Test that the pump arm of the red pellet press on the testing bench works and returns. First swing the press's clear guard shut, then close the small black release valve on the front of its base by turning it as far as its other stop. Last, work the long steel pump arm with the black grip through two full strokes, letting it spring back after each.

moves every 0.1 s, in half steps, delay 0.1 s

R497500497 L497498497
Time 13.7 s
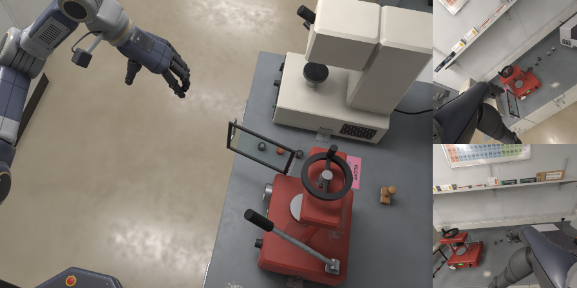C562 R445689256543573554584489448096t515488623i521606624m504606625r487607622l472604602e406683171 L471685381500600500402500522096t515512623i521394624m504394625r487393622l472396602e394688404

R497502497 L497502499
R497512499e500514500 L497510499e502512499
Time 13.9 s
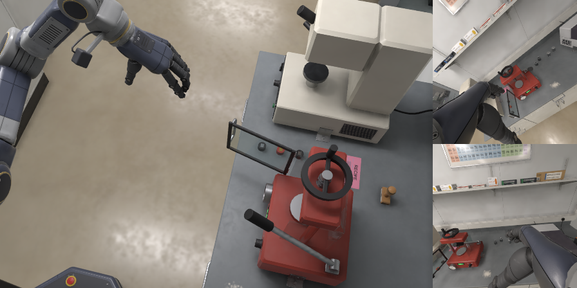C562 R446689256543573554584489448096t515488623i521606624m504606625r487607622l472604602e406683171 L471685381500600500402500522096t515512623i521394624m504394625r487393622l472396602e394688404

R496524499e500526500 L495524497e502526499
R495534497e500538500 L495534497e502536499
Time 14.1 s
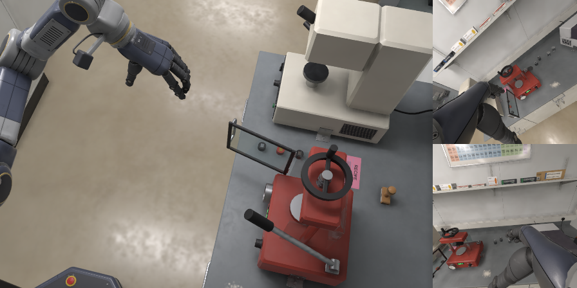C562 R446691256543573554584489448096t515488623i521606624m504606625r487607622l472604602e405684171 L471687381500600500402500522096t515512623i521394624m504394625r487393622l472396602e394690404

R497544497e499546498 L497544499e500544500
R497554499e499552498 L497552499e501552502
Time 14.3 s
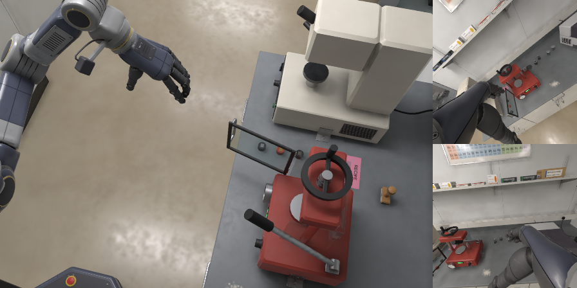C562 R445695256543573554584489448096t515488623i521606624m504606625r487607622l472604602e405688171 L471692381500600500402500522096t515512623i521394624m504394625r487393622l472396602e394694404

R497552499e500550500 L495550497e501552502
R496546499e500548500 L495546497e500548500
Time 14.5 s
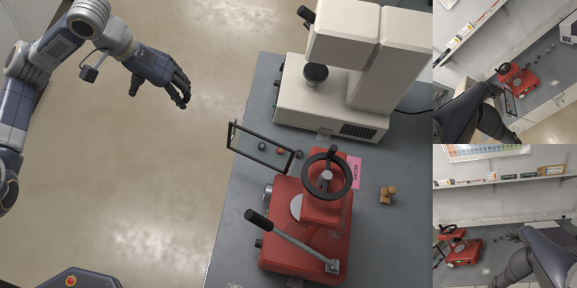C562 R446702256543573554584489448096t515488623i521606624m504606625r487607622l472604602e405694170 L471698381500600500402500522096t515512623i521394624m504394625r487393622l472396602e394699404

R495542497e500546500 L497542497e502542499
R495544497e500546500 L497542497e502544499
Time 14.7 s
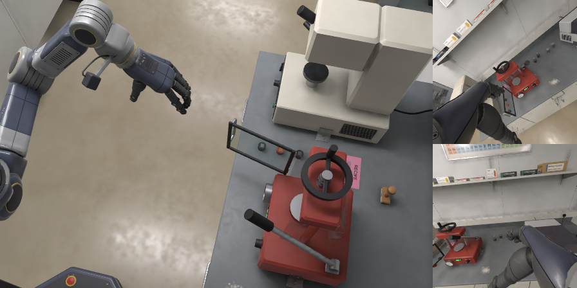C562 R446707256543573554584489448096t515488623i521606624m504606625r487607622l472604602e406699170 L471703381500600500402500522096t515512623i521394624m504394625r487393622l472396602e394705404

R497542497e500546500 L497542497e502544499
R497544497e500546500 L496544499e502544499
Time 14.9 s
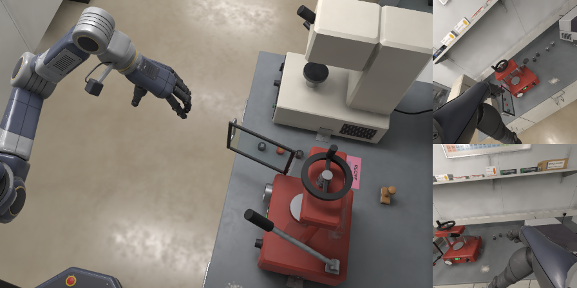C562 R445712256543573554584489448096t515488623i521606624m504606625r487607622l472604602e406704170 L471708381500600500402500522096t515512623i521394624m504394625r487393622l472396602e394709404

R497542499e500544500 L496540499e502542499
R497540499e500542500 L497540499e502542499
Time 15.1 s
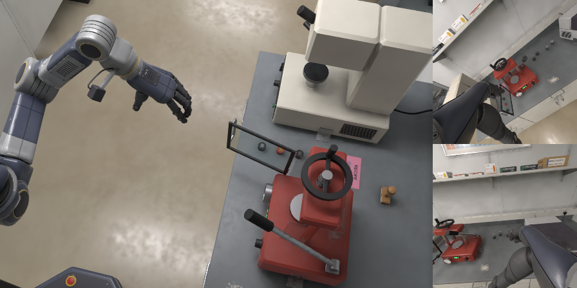C562 R445717256543573554584489448096t515488623i521606624m504606625r487607622l472604602e406709170 L471713381500600500402500522096t515512623i521394624m504394625r487393622l472396602e394714404

R496538499e500542500 L497538497e502540499
R495542497e500544500 L497540497e502542499
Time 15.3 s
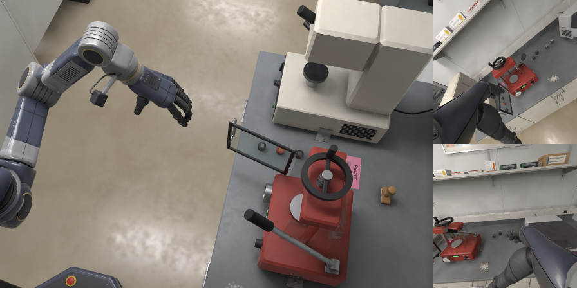C562 R446721256543573554584489448096t515488623i521606624m504606625r487607622l472604602e406714170 L471717381500600500402500522096t515512623i521394624m504394625r487393622l472396602e394719404

R497542497e499544498 L495540497e502542499
R497536497e500538500 L497534497e502536499
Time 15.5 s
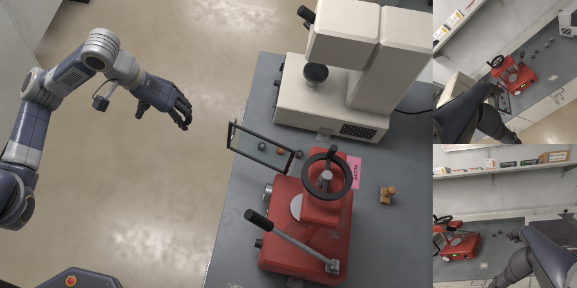C562 R445726256543573554584489448096t515488623i521606624m504606625r487607622l472604602e406718170 L471722381500600500402500522096t515512623i521394624m504394625r487393622l472396602e394724404

R497524499e501530502 L497522499e504526499
R496510499e501518502 L497510499e504514499
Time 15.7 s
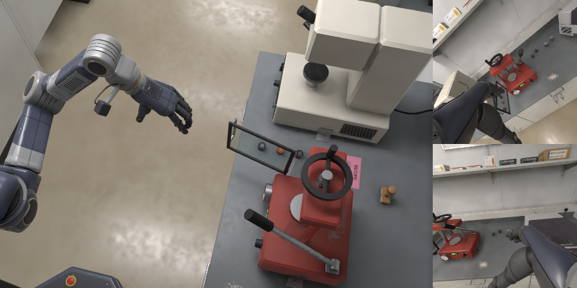C562 R445729256543573554584489448096t515488623i521606624m504606625r487607622l472604602e406723170 L471726381500600500402500522096t515512623i521394624m504394625r487393622l472396602e394728404

hold
hold
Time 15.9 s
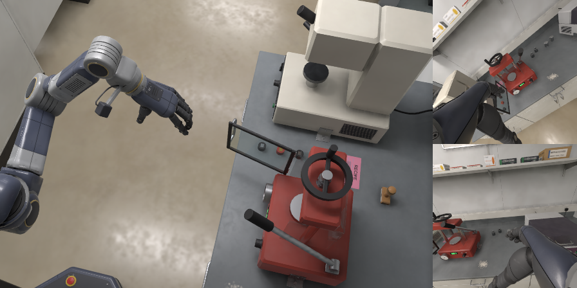C562 R445730256543573554585489448096t515488623i521606624m504606625r487607622l472604602e406725171 L471726381500600500402500522096t515512623i521394624m504394625r487393622l472396602e394730404

hold
hold
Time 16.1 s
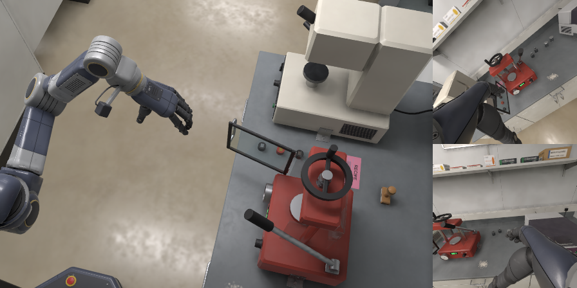C562 R445730256543573554585489448096t515488623i521606624m504606625r487607622l472604602e406724171 L471726381500600500402500522096t515512623i521394624m504394625r487393622l472396602e394729404

L504504505497496499500t500499500i500501500m500502500r500502500l500501501
L512510513495494497500t500490501i500510501m500510500r500510500l500507504
L526520523491488497500t500488501i500513501m500512500r500512500l500508504
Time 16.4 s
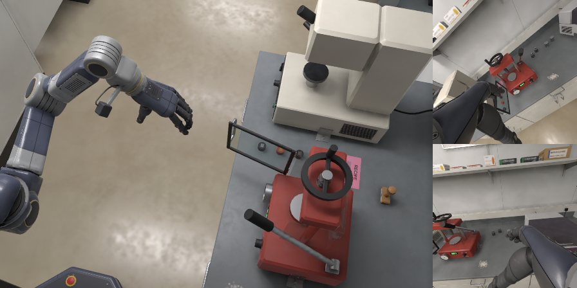C562 R445730256543573554584489448096t515488623i521606624m504606625r487607622l472604602e406725171 L472727382500600499402501521096t515512623i521395624m504394625r487394622l472396602e394730404

R497500499 L539530532486482496500t500485501i500513501m500512500r500512500l501508504
L552538545482478495500t500487500i500512500m500512500r500512500l501508503
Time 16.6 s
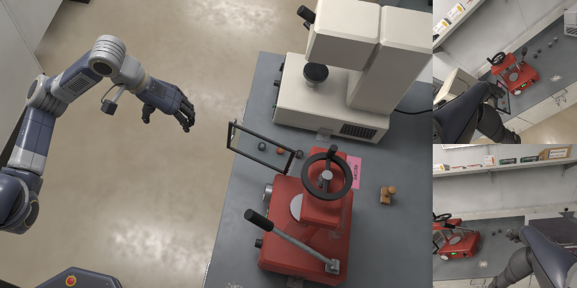C562 R445730256543573554584489448096t515488623i521606624m504606625r487607622l472604602e406725171 L474729384501600496401502517085t515503624i521404625m504403625r488402622l472402605e395732404

L560542551481474493500t500488500i500511500m500512500r500512500l500508503
L563544554481472491500t500488500i500510500m500512500r500512500l500509502e512532498
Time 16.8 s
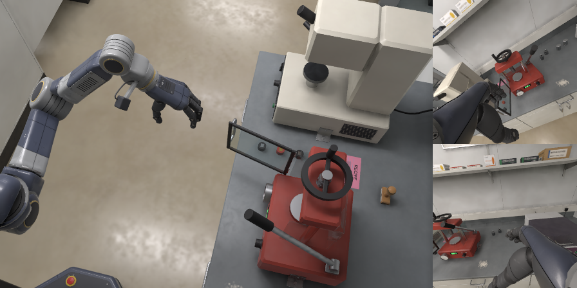C562 R445730256543573554584489448096t515488623i521606624m504606625r487607622l472604602e406725171 L480733389503599489400504509069t515495625i521412626m504410625r488409622l473406607e397736404

L563546554479472492500t500489500i500510500m500512500r500511500l500514501
L561546554479472492500t500491499i500505499m500502499r500505500l500509500
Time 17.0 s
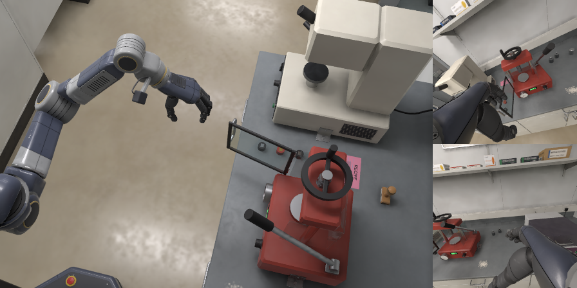C562 R446730256543573554584489448096t515488623i521606624m504606625r487607622l472604602e406725171 L488738395507598482400507498055t515488624i521419626m504418625r488417622l472412609e398739404

L561546554479472492500t500501500i500503500m500502500r500502500l500500499
L563544554479470492500t500498500i500504500m500502500r500502500l500502500
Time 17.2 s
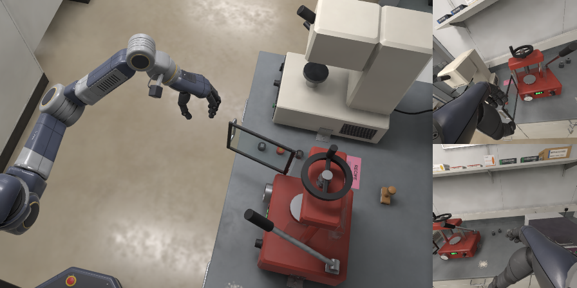C562 R445730256543573554584489448096t515488623i521606624m504606625r487607622l472604602e406725171 L495743400512596475401509487043t515481624i521424625m504423625r488423622l473421610e401743403

L562546552479470492500t501484497i500511499m500507499
L562546552481472491500t500497500i500502500m500501500e534518487
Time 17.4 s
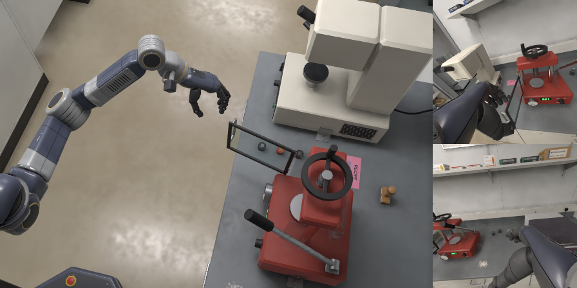C562 R445730256543573554584489448096t515488623i521606624m504606625r487607622l472604602e406725171 L502748406517593468404510475043t515482624i521425625m504423625r488423622l473420609e404746402

L563544554480472489500t500503500i500497500m500500501e533514485
L563544554479470492500m500499501
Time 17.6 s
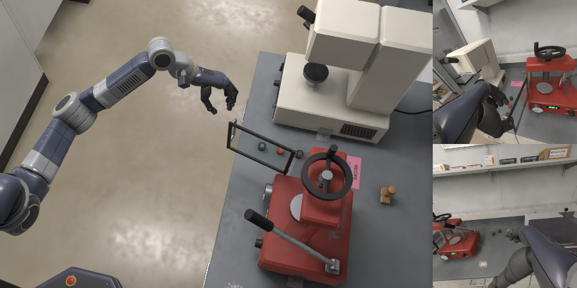C562 R445730256543573554584489448096t515488623i521606624m504606625r487607622l472604602e406725171 L510754412523590463407510465028t516472623i521431625m504427624r488425622l473423610e408748401

L562546552479470492500t500504501
L560548544481472491500
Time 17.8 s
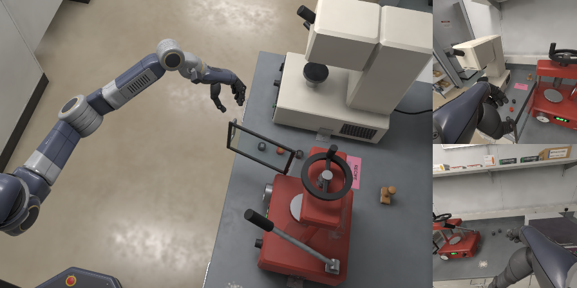C562 R445730256543573554584489448096t515488623i521606624m504606625r487607622l472604602e406725171 L517759418530586458412509454038t515479624i521427625m504425626r488425622l473423610e413749399

L557552535481472491500
L551556516481474493500
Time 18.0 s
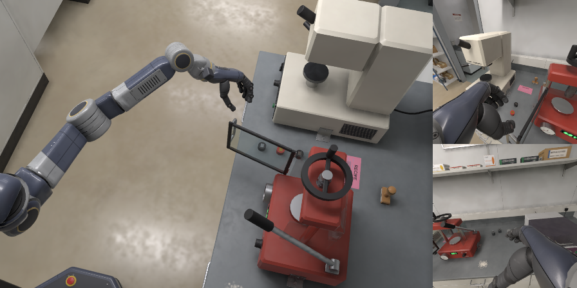C562 R445730256543573554584489448096t515488623i521606624m504606625r487607622l472604602e406725171 L524764423537581455417507445040t515480624i521426625m504426626r488425622l473423610e418749396

L543562497483476493500
L531560480486480494500
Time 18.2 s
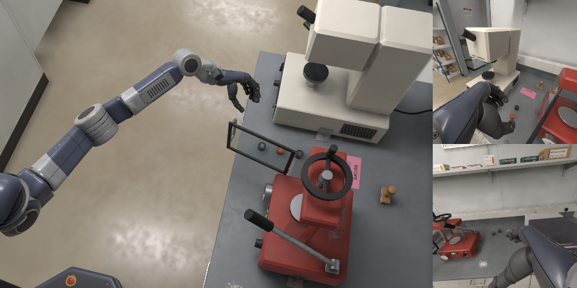C562 R446730256543573554584489448096t515488623i521606624m504606625r487607622l472604602e406725171 L530771425543577453423504437040t515480625i521426625m504426626r488425622l473423610e423751393

L522552470490484495500
L513538473492488496500
